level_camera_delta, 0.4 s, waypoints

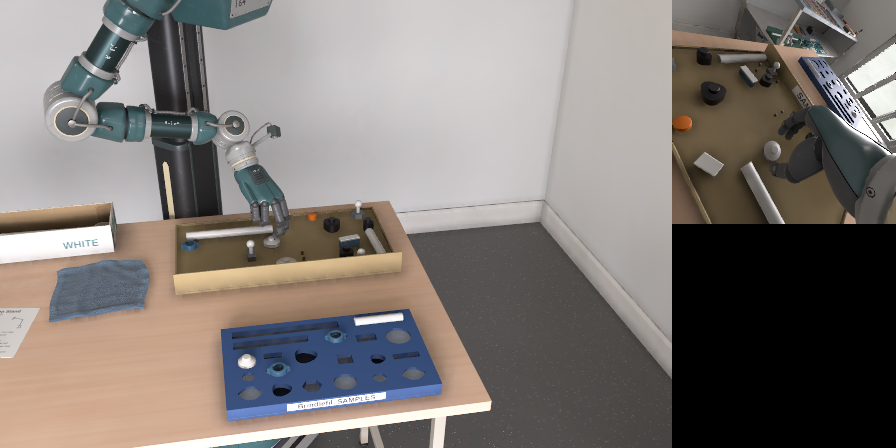R -143 810 1417, 1 100 1, 66 0 -76, 43, tips 15 17 125, 24 76 125, 7 76 125, -10 40 66, -22 39 60. Base. Camera 1600, 0 49 87, 100 0 0

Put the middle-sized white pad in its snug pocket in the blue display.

R500530500500500500499t500501499i500500500m500500500r500500500l500500500 B500500500
